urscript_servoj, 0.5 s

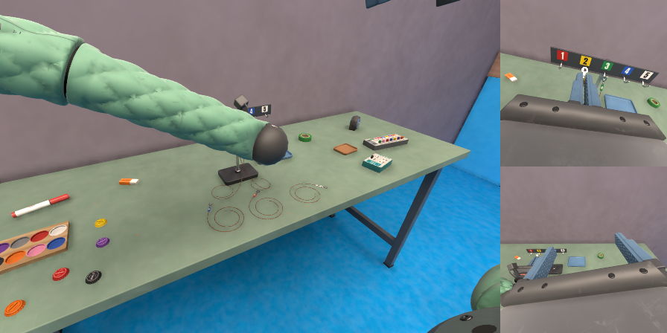R joints 31 77 34 133 -109 88 20, 496 -540 1377, 98 -6 -21, 0 -97 26, 110. L joints 118 -4 -110 107 -146 95 119, 721 -281 1078, 99 0 -14, 0 -100 0, 5. Torso joints 538. Camera 139 -49 1320, 76 -39 -52, -46 -89 0
servoj([0.5408, 1.3397, 0.5898, 2.3179, -1.9045, 1.5292, 0.3480]) # right
rq_move(0) # right
servoj([2.0575, -0.0619, -1.9280, 1.8703, -2.5430, 1.6661, 2.0748]) # left
rq_move(244) # left
set_torso([0.538])

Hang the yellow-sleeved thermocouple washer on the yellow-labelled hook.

servoj([2.0483, -0.0635, -1.9365, 1.8615, -2.5526, 1.6601, 2.0768]) # left
rq_move(255) # left
